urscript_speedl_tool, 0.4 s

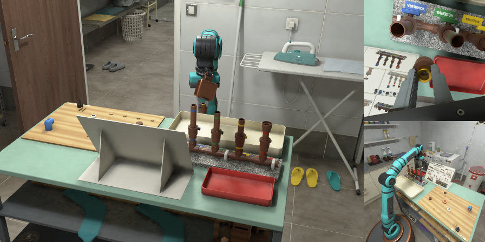R 93 670 1461, -1 100 0, 99 1 10, 21. Base. Camera 1811, 1 46 89, 100 -2 0

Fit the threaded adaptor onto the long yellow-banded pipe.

speedl(in_tool([-0.025, 0.239, 0.000, 0.00, 0.00, 0.00]), a=5)
rq_move(255)
set_base([0.000, 0.000, 0.000])
